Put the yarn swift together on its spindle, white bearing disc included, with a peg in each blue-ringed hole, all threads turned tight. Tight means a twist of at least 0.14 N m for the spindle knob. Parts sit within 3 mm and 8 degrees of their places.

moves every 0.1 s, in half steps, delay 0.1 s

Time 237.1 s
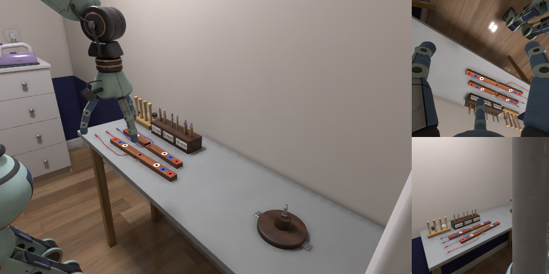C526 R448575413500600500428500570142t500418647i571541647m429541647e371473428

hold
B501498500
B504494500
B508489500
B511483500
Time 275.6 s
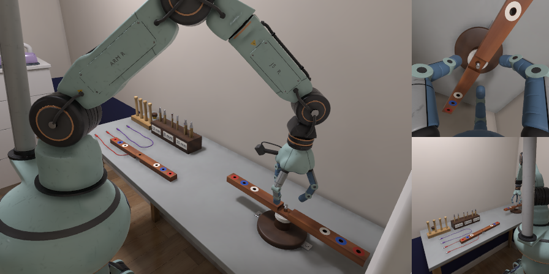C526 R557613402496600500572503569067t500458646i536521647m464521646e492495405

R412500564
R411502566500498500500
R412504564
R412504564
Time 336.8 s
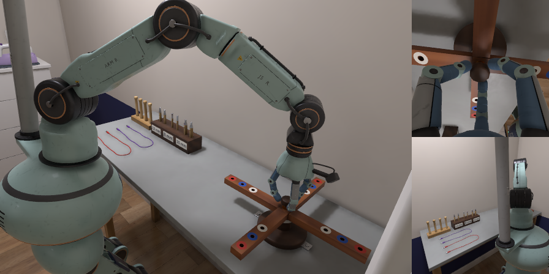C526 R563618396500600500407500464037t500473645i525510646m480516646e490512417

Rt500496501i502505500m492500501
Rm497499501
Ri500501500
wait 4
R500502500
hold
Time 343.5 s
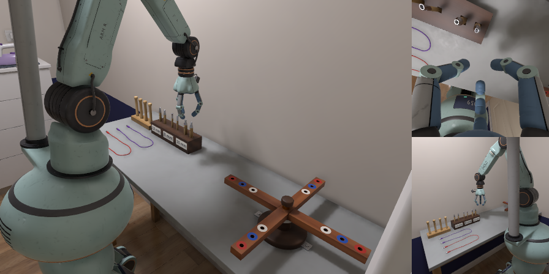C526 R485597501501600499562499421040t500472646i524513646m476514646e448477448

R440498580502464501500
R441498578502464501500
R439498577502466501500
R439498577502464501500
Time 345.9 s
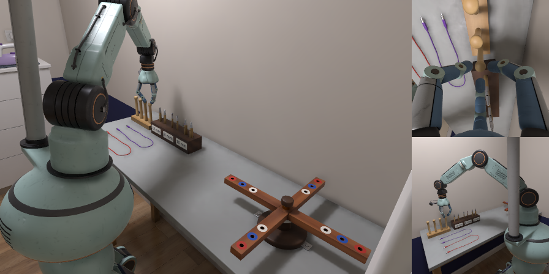C526 R437609567500600500599500511027t500478645i518511645m482511645e434505490

R500530500t500508502i494497503m506496503
R500516500t500504498i494496497m506496497
Rt500517491i478487485m522487485
Rt500523485i471483476m529483476
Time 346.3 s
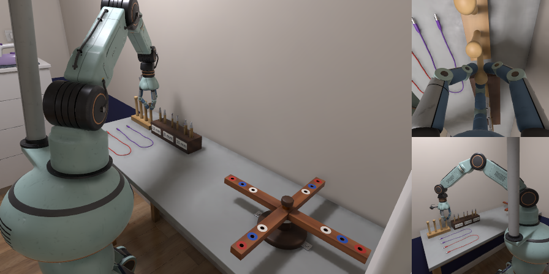C526 R437616567500600500599500511012t500487646i512507647m488507647e434508492

Rt500528483i467482473m533482473
Rt500529480i465481469m535481469
Ri465480468m535480468
Ri465479467m535480467
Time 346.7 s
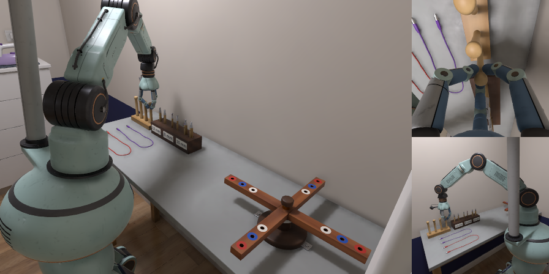C526 R437616567500600500599500511007t500489644i510506645m490506645e434508492

hold
R500494500
R500488500
R500478500
R500470500
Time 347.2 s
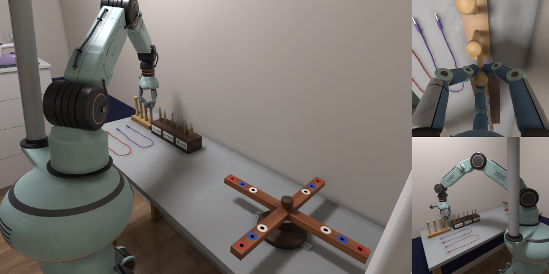C526 R437614567500600500599500511007t500489644i510506645m490506645e434507491

R500466500
R500468500
R500480500
hold
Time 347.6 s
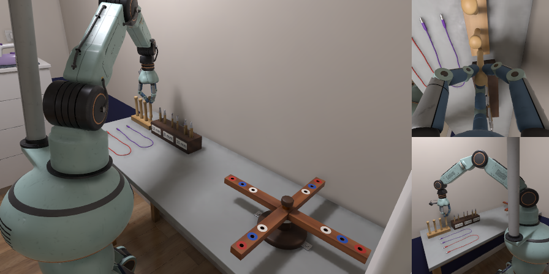C526 R437608567500600500599500511007t500489644i510506645m490506645e434505490

R500500500
hold
R500496500
R500474500
R501448498
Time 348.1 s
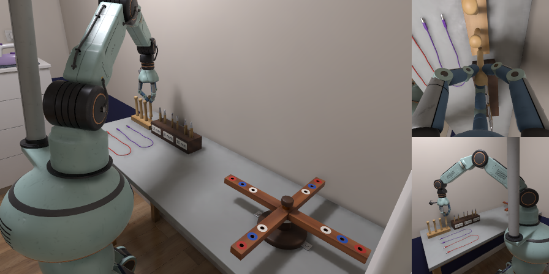C526 R437605567500600500599500511007t500489644i510506645m490506645e434504489

R502422494
R509406488
R518404475
R530408462
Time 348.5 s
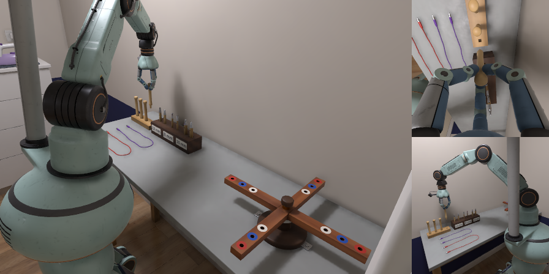C526 R439586564500600500599500511007t500489644i510506645m490506645e434495481

R543424446
R553442433
R559462427
R564478420
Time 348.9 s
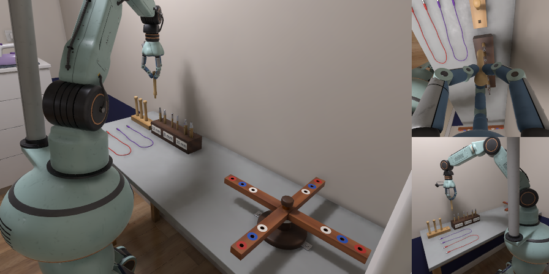C526 R448573552500600501599500511007t500489644i510506645m490506645e437487471

R565494418
R565502416
R567506417
R567506419
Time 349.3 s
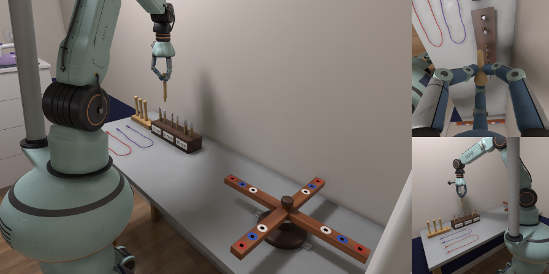C526 R465572532500600500599500511007t500489644i510506645m490506645e441478454

R565506418
R565508416
R565508416
R567506419
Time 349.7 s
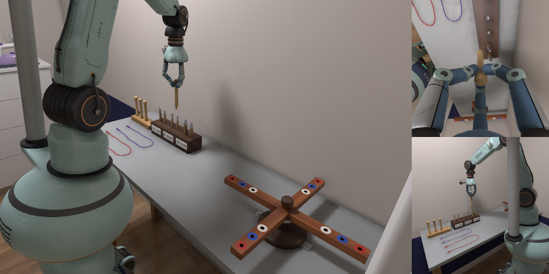C526 R477574516500600500599500511007t500489644i510506645m490506645e442475446

R567504419
R565506418
R565506416
R565506418
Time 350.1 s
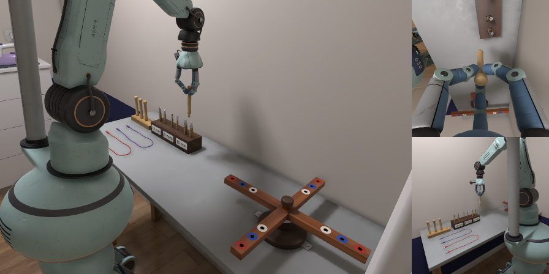C526 R492575498500600500599500511007t500489644i510506645m490506645e443472438

R567506419
R567506417
R567506419
R567506419
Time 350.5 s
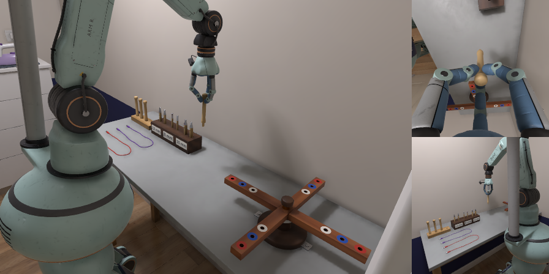C526 R506576479500600500599500511007t500489644i510506645m490506645e444472434

R567506419
R567506419
R567506417
R567508417
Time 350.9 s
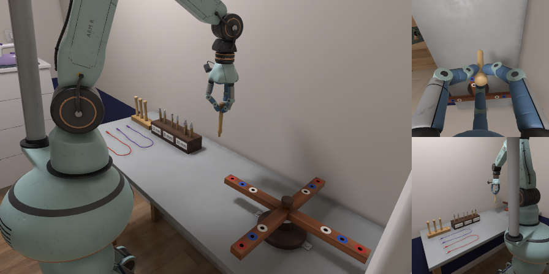C526 R523578459500600500599500511007t500489644i510506645m490506645e451473432

R567506419
R567506417
R567506419
R567506419501500498500
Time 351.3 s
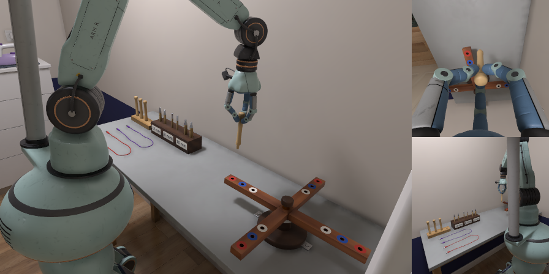C526 R537579440500600500599500511007t500489644i510506645m490506645e461476429

R567506419
R567506417
R567508417
R567506417
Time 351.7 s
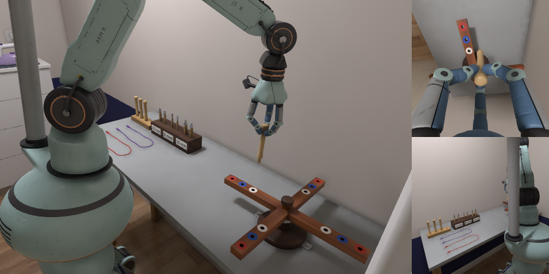C526 R552581422500600501599500511007t500489644i510506645m490506645e472482423

R567506419t500529479i465480468
R567506417
R567508417
R565508416
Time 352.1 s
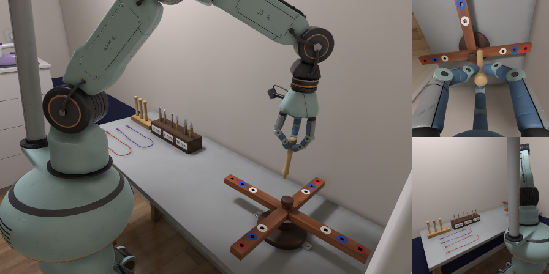C526 R566582404500600501599500511007t500489644i510506645m490506645e485491416

R565508418
R567508419
R567512419
R565516418
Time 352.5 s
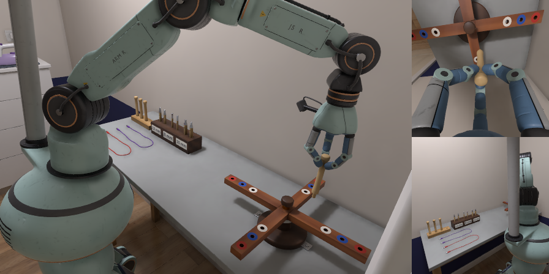C526 R579583388500600501599500511007t500489644i510506645m490506645e494501408

R560524425
R553532437
R533538461
R514538486
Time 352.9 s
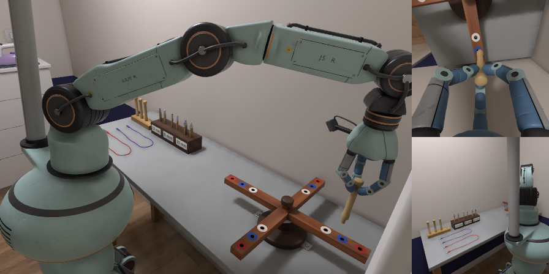C526 R591591372500600501599500511007t500489644i510506645m490506645e508525396

R503520499
hold
hold
hold
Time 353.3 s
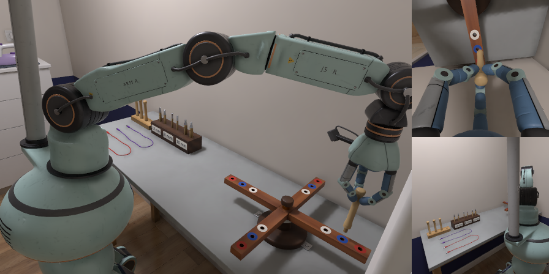C526 R592594372500600500599500511007t500489644i510506645m490506645e508526396

R497508497
R494516493
R495518491
R496518494
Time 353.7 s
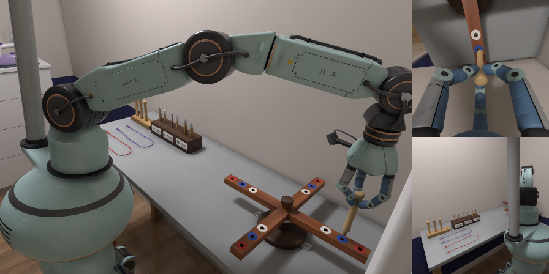C526 R591596371500600500599500511007t500489644i510506645m490506645e508525396

R499518497
R501518498
R499516497
R495514496
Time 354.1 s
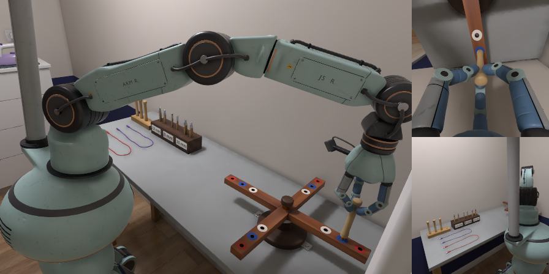C526 R590600370500600500599500511007t500489644i510506645m490506645e508526395

R494512493
R494508493
R497504497
hold
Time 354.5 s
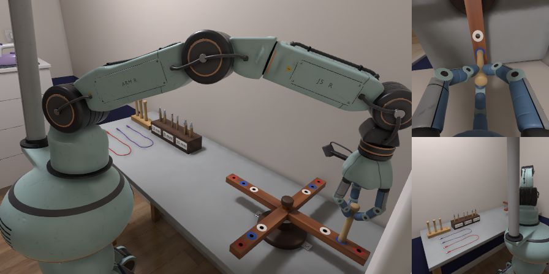C526 R589602369500600500599500511007t500489644i510506645m490506645e507525395

hold
R500500500t500515491i481488487m520489487
Rt500500501i499500500m501500500
Rt500498500i501501500m498501500
Rt500496500i503502500m497502500
Rt500494500i505503500m495503500
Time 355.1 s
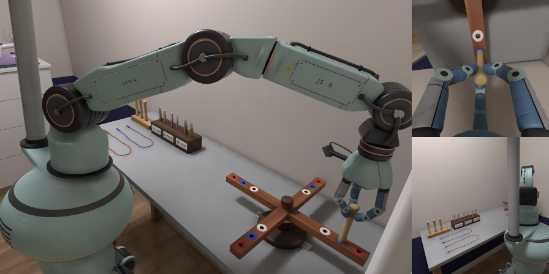C526 R589602369500600500599500511012t500487645i512507646m488507646e507525395

Rt500492500i506503500m494504500
Rt500495501i505502501m495503501
Rt500497501
hold
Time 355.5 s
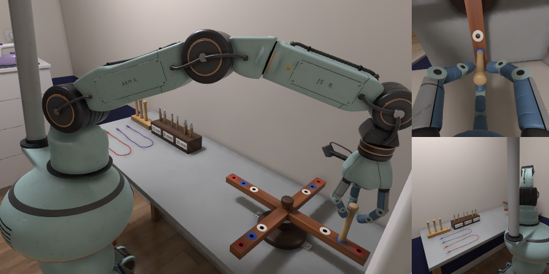C526 R589602369500600500599500511025t500479646i518510646m482511646e507525395

hold
hold
hold
hold
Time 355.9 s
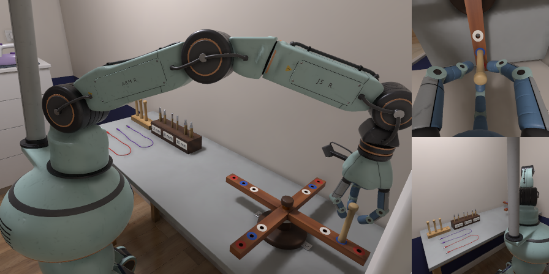C526 R589602369500600500599500511027t500479646i518510646m482511646e507525395

R500478500t500493500i506504500m494503500
R497456503
R487442516
R473442535
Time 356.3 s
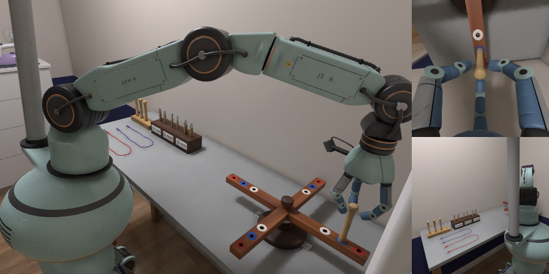C526 R589596370500600500599500511037t500473646i523513646m477513647e505520396

R453456559
R437478576500498500500
R431490587
R431496587
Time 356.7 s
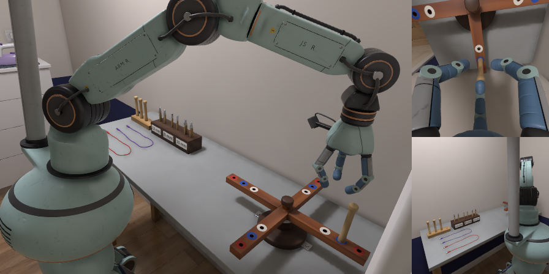C526 R580588381501600500599499512040t500472646i524514646m476514647e498505404

R431502587
R431504587501498503500
R432504585
R432504585
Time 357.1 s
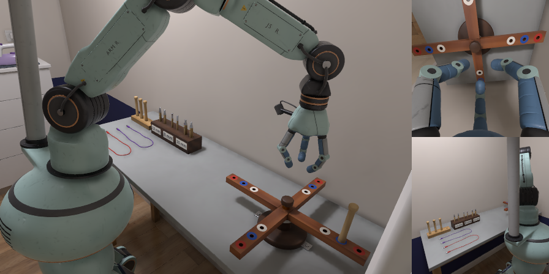C526 R563588403501600500599499513040t500472646i524514646m476514647e483489417

R431504587
R431502587
R434502586499498502500
R432504585
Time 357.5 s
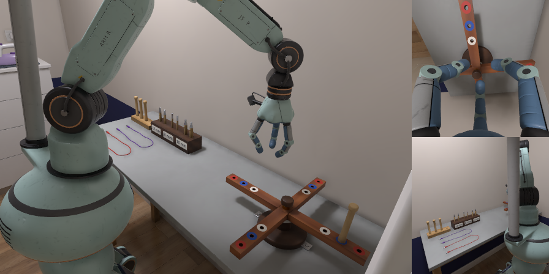C526 R548589422501600500599499513040t500472646i524514646m476514647e471481425

R432504585
R432504585
R435504584
R434504586502498501500
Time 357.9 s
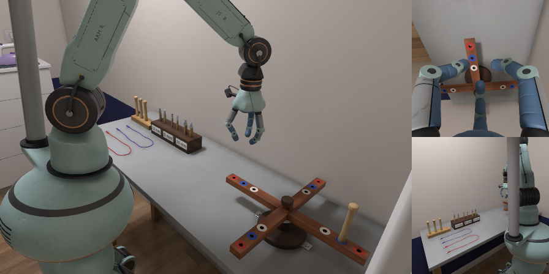C526 R533590440501600499599499514040t500472646i524514646m476514647e461477430

R431502587
R432502585
R432504585
R434504586501498503500
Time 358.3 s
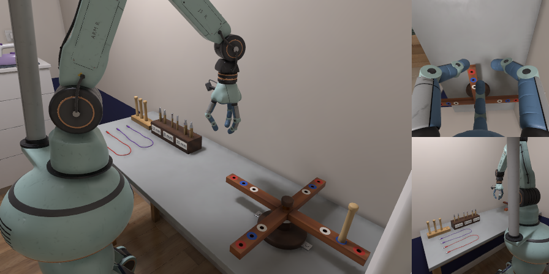C526 R518591459501600499599499515040t500472646i524514646m476514647e453474434

R434504586
R434504586
R434504586
R434502586502498501500
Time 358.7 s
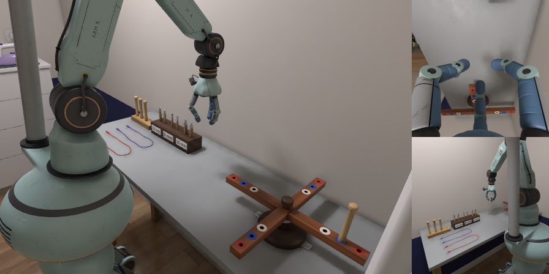C526 R503592478500600499599500516040t500472646i524514646m476514647e449474438

R434502586
R434504586
R433504587
R433504587
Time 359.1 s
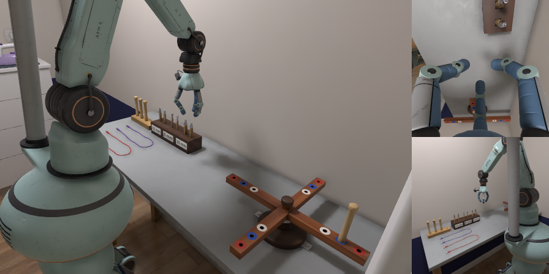C526 R488592497501600499599499517040t500472646i524514646m476514647e446475445

R433504587502498501500
R434504586
R434504586
R433504587
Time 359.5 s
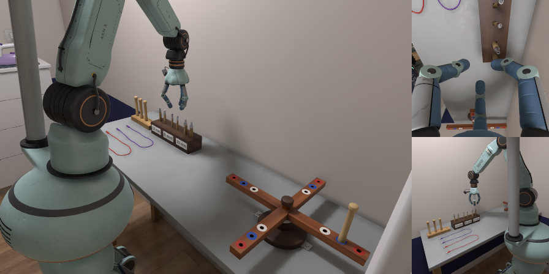C526 R475593514501600500598499518040t500472646i524514646m476514647e445477451

R435504588502498501500
R433504587
R434504586
R435504584
